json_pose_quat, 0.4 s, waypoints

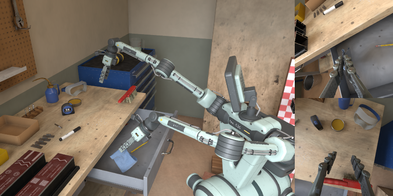R 546 -722 327, 25 -23 -94, -67 -74 1, 50. L 631 -209 169, 52 -40 -76, -80 -55 -25, 4. Camera 979 731 926, -40 -80 -44, -89 45 0
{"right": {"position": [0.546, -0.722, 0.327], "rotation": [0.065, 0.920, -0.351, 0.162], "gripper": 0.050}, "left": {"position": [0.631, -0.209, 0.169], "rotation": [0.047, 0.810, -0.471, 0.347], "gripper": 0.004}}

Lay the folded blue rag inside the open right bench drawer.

{"left": {"position": [0.657, -0.206, 0.153], "rotation": [0.030, 0.833, -0.428, 0.348], "gripper": 0.005}}
